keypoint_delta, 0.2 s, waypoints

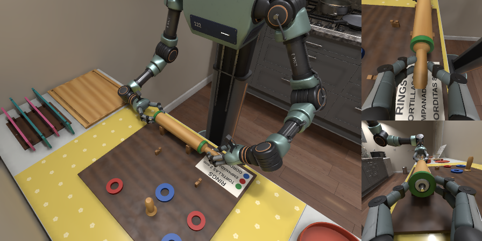R -116 695 707, 73 0 -68, -68 0 -73, 50, tips 0 -34 146, 12 33 146, -12 34 146. L 127 689 487, -57 65 51, 67 0 74, 20, tips 0 18 145, 12 -18 146, -12 -19 146. Base. Camera 767, 0 72 70, 100 1 0

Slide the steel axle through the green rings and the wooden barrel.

R500500500506500506495500494t500495500i500505500m500505500 L499499501507501505496501493t500505500i500495500m500495500 B500501500
